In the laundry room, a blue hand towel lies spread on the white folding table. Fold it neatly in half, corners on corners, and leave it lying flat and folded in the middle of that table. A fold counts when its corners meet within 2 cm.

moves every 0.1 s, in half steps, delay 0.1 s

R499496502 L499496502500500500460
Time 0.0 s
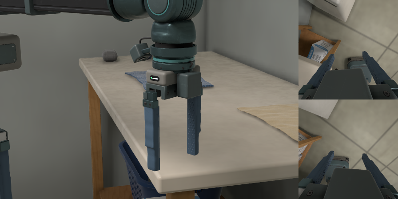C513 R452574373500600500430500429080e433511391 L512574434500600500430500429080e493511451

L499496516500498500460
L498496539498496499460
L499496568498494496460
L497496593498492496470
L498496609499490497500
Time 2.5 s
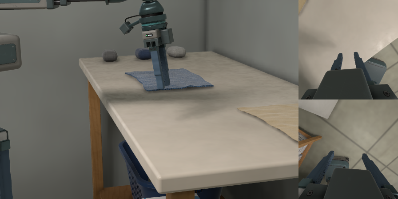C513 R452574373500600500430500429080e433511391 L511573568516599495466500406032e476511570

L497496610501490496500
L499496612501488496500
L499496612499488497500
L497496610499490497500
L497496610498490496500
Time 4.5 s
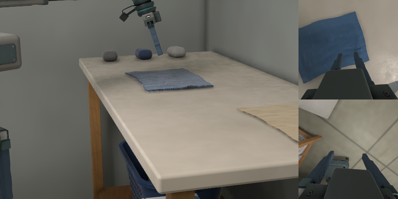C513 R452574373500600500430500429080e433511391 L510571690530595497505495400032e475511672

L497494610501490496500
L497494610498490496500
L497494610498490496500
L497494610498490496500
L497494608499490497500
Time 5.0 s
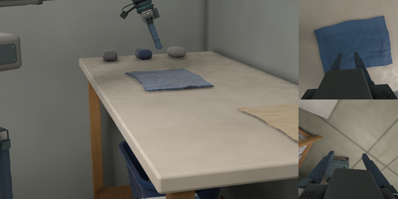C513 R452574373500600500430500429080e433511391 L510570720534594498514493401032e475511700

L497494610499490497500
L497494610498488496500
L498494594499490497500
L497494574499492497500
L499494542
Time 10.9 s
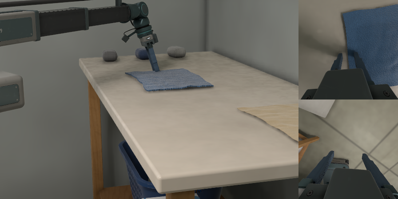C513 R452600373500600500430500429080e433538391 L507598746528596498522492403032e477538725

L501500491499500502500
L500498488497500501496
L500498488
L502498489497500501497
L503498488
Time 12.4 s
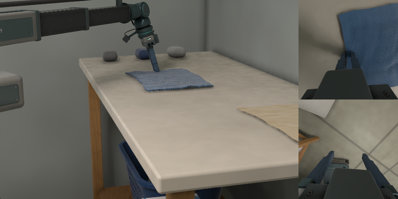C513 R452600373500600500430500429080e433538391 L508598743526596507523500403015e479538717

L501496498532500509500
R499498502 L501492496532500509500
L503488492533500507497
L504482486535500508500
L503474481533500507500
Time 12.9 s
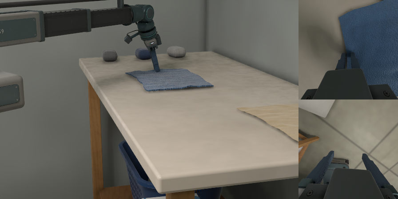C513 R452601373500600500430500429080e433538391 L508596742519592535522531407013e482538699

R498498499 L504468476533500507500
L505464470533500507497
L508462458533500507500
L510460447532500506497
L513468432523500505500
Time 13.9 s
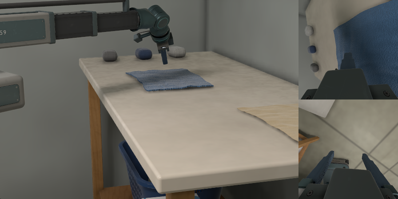C513 R452600373500600500430500429080e433538391 L517583709511572569517567427000e490538650

L518496417
L518502417496500499500
L518508417491500499500
L520512418489500498500
L519514419488500497500
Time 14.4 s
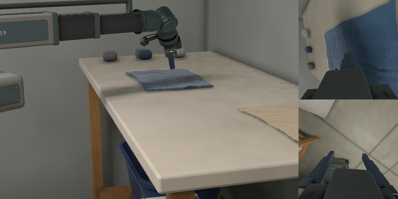C513 R452601373500600500430500429080e433538391 L523585687512574566517564425000e494538632

L519516419486500496500
L514510435
L508502455496500499500
L504498476
hold
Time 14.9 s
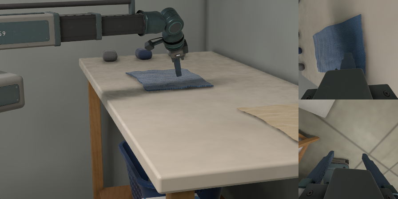C513 R452601373500600500430500429080e433538391 L526587672513578561518558421000e496538622

hold
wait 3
L496496502
hold
hold
hold
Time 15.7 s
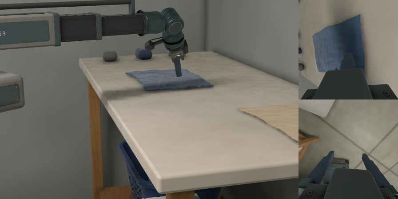C513 R452601373500600500430500429080e433538391 L526587672513579561518558421000e496538622

L490502527494502494532
L483508556488504490500
L477510583484506487500
L475508593484506485500
L473508600482506484500
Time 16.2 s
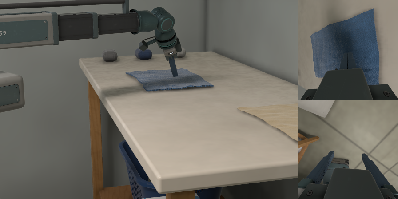C513 R452601373500600500430500429080e433538391 L522590688522583552520548415015e488538640

L472506601480506482500
L472504601482506484500
L472504601481504485500
L472504601480502487500
L472502601479502489500
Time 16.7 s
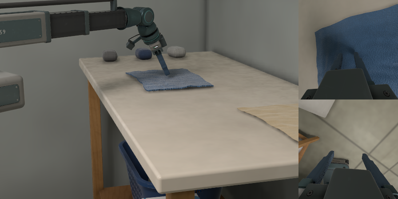C513 R452600373500600500430500429080e433538391 L515592716536587534522528407032e476538674

L473502600478502490500
L473502600478500493500
L475504593479500496500
L478504578478500497500
L483508556476500504500
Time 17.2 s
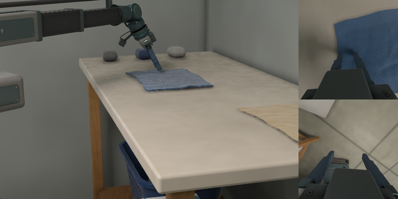C513 R452600373500600500430500429080e433538391 L508594741542589516522507403032e469538709

L489512531476500511500
L496512514479500515500
L496510502485500516500
L497506498489500514500
L498502499493500510500
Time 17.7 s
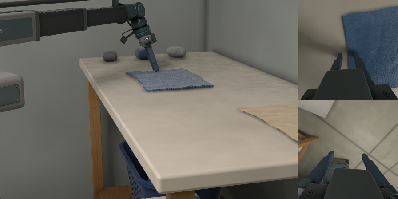C513 R452600373500600500430500429080e433538391 L507598746531595499522492403032e475538724

L498500499497500505500
L498498499
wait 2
L499498497500500500495
L499498494
L500498493
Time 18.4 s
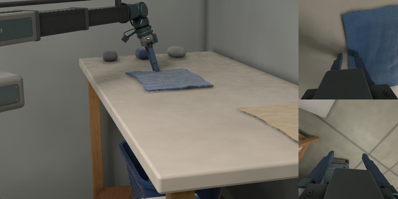C513 R452600373500600500430500429080e433538391 L507598746529596498523491403032e477538724

L501498491
L501498491500500500495
L501498491
L500498493500500500495
L500498493
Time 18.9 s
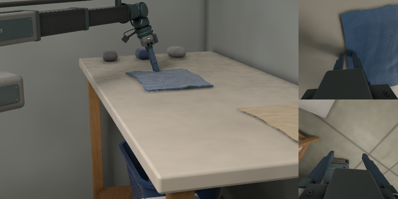C513 R452600373500600500430500429080e433538391 L507598744528596498523491403018e477538723

L502498494500500500495
L502498494
L501498496500500500496
hold
L501498498500500500497
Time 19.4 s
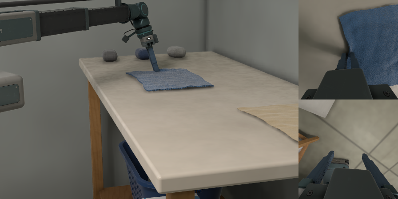C513 R452600373500600500430500429080e433538391 L507598743528596498523491403011e477538723

hold
L501498498500500500497
L501498498504500501500
L501500498517500504500
L502500497526502505500
L502500497517502504497
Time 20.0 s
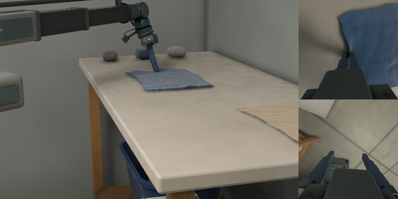C513 R452600373500600500430500429080e433538391 L507598743527596507523501403009e478538717

L501502498506500502500
hold
hold
L501500498514500504495
L502496497524500506500
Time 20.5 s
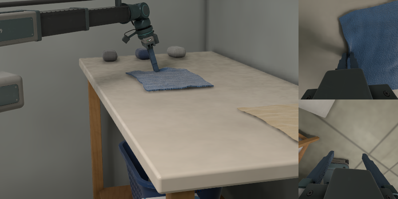C513 R452601373500600500430500429080e433538391 L507598743526596513523507403008e478538713

L502496497520500506500
L504498498
hold
hold
L505494496512500503500
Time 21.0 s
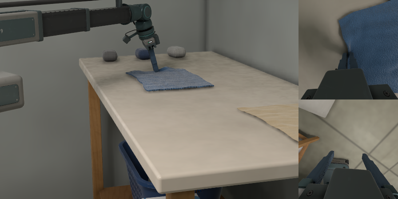C513 R452601373500600500430500429080e433538391 L507597743523595521523516404007e479538708

L505488492526500505500
L507480485532502506500
L505474482533500507500
L505468474533500507500
L505466470533500507500
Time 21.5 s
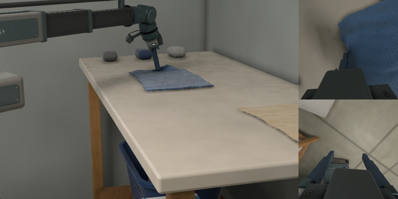C513 R452601373500600500430500429080e433538391 L509593738517587546521543412003e483538689

L507462459532500506500
L512460446530500505500
L516466424526500505500
L521474409517500504500
L522482404511500502500
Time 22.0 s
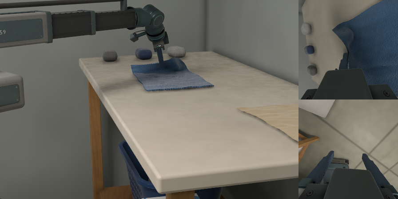C513 R452601373500600500430500429080e433538391 L514585721513574566518563425003e487538662

L521486402509500501500
L521490402
L521494402
L524502401496500499500
L524510401491500499500
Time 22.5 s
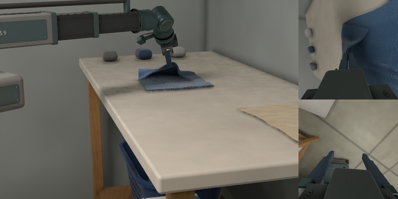C513 R452601373500600500430500429080e433538391 L520583697512572568517566427003e491538642

L523516403485500497500
L521518406483500496500
L514510428
L510502452
L504498476498500499500
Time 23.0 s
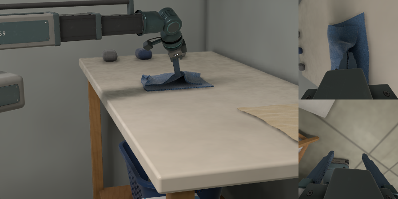C513 R452601373500600500430500429080e433538391 L526587674513578561519558421003e494538624

L500498493
hold
hold
L508494491
L518494480502500501500
L520496477500500500500
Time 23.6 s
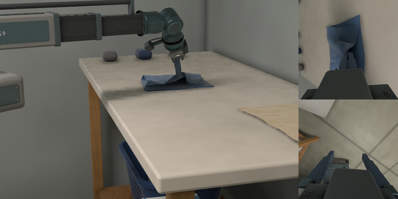C513 R452601373500600500430500429080e433538391 L528587670514578561519558421003e497538620

L516500479497500498500
L508500488
hold
L498498499
hold
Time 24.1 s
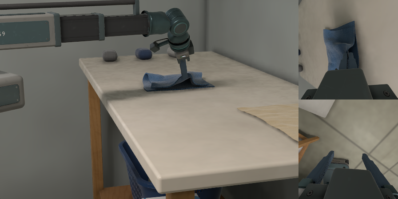C513 R452601373500600500430500429080e433538391 L531587667514579560519557420003e499538618

hold
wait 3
L498500499496500499500
L498506496491500499500
L499516494483500496500
L500524493476500494500
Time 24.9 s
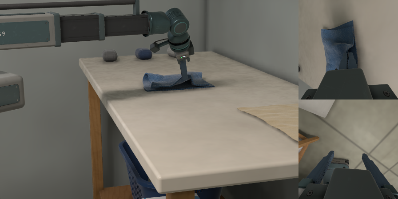C513 R452601373500600500430500429080e433538391 L531590666515582555520552417003e499538620

L500524493471500493500
L500520493473502494490
L498510496483502496500
hold
L497500501
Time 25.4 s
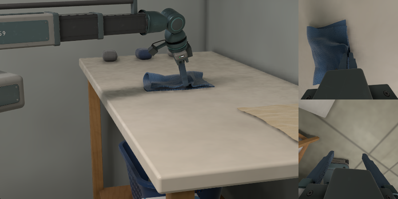C513 R452601373500600500430500429080e433538391 L531594664520590540521536409004e497538627

hold
hold
hold
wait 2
L497498501502498501523
L497496501503498502500
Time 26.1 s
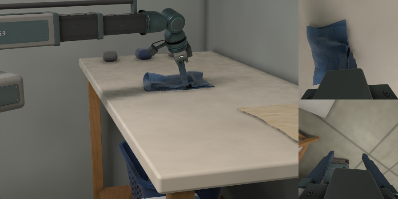C513 R452601373500600500430500429080e433538391 L531594665520590540521536409003e497538627

L497496501503500502500
L498494499503500502500
L499492497506500502500
L500488493509500504500
L500480481518500505500
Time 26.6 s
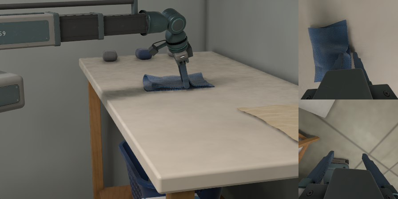C513 R452601373500600500430500429080e433538391 L532593664518588544521540411026e498538623

L505468467527500506540
L509458453533500507540
L510454444535498508540
L508456448532498506500
L507462459526500505500
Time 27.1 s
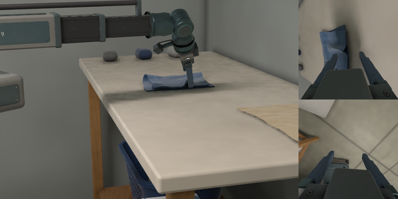C513 R452601373500600500430500429080e433538391 L534584653512574566518564425066e502538601

L503476478
L500490493504500501500
hold
hold
hold
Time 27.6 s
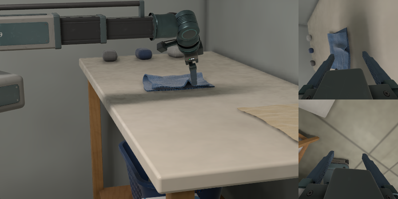C513 R452601373500600500430500429080e433538391 L535581649511568572516571431080e504538596

hold
L511516531486502496460
L526534560473504490460
L531538570469504489460
L526534562469502489460
L521530549467502488472
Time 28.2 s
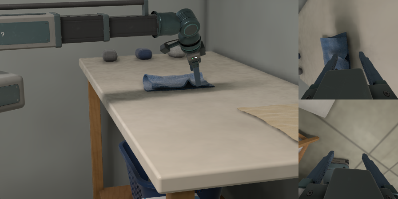C513 R452601373500600500430500429080e433538391 L541589662518581556519553417046e507538617

L514526538469502489500
L508522524469502489500
L504520512468500491500
L499516504467500493500
L499512502467500493500
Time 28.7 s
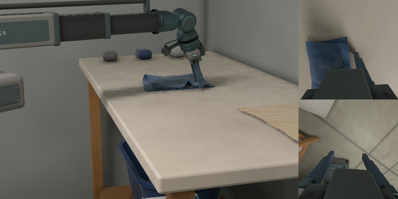C513 R452601373500600500430500429080e433538391 L544595668525591532522527406032e506538633

L497506501474500493500
L497500501482500495493
L497498501
L496498502496500499487
L496498502
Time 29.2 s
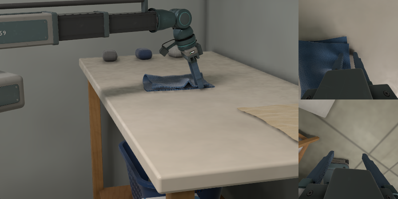C513 R452600373500600500430500429080e433538391 L544597669530594515523509403020e504538644

L498498503500500500490
L497498505500500500490
L497498505500500500496
L497498508
L497498508
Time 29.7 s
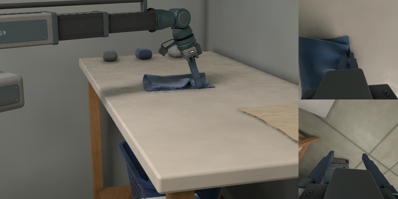C513 R452601373500600500430500429080e433538391 L544597669530594515523508403007e504538645

L497498508
L497498508
hold
hold
hold
L498496506514500504500
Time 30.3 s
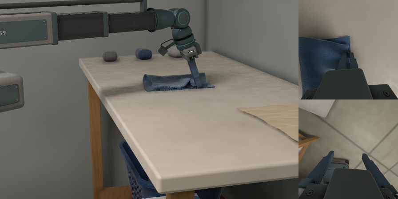C513 R452601373500600500430500429080e433538391 L543597670530594515523508403007e504538646

L498492506526500507500
L501486503532500509500
L502480504533498507500
L507476504532500506500
L509474504529500507495
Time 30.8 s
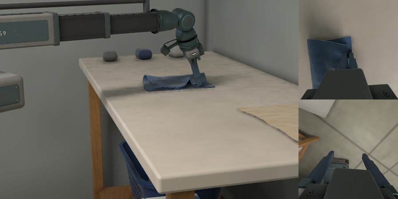C513 R452601373500600500430500429080e433538391 L544594671524590537522532408005e507538634

L515480507519500503500
L516490508
L508496505
hold
hold
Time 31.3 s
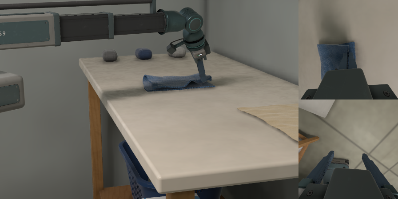C513 R452601373500600500430500429080e433538391 L548592672522586546521542412003e511538631

hold
L497496501
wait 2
L496506499489500498500
L495512497481500497525
L495508497
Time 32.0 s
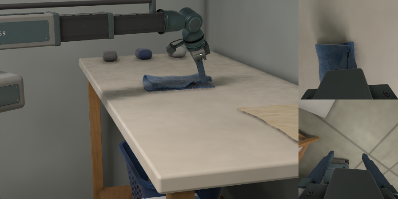C513 R452601373500600500430500429080e433538391 L547593672523588540521536409003e510538634

L497498498
L498494499503500499500
L499492497504500501500
L499490494507500500500
L499490494509500501500
